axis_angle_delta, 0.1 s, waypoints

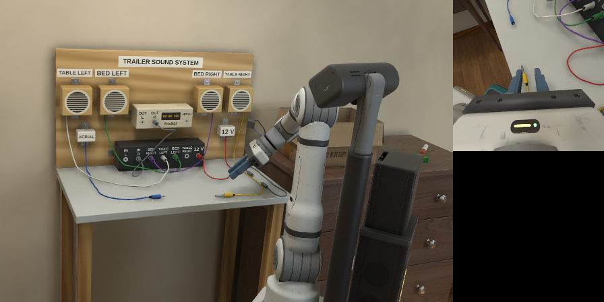R 365 -249 78, 61 35 -71, 50 -86 1, 26. Base. Camera -257 1293 686, 37 -88 -31, -91 -41 9

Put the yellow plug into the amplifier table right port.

position: -0.8 0.6 -1.6; rotation: 0.03 -0.01 1.00 9.7
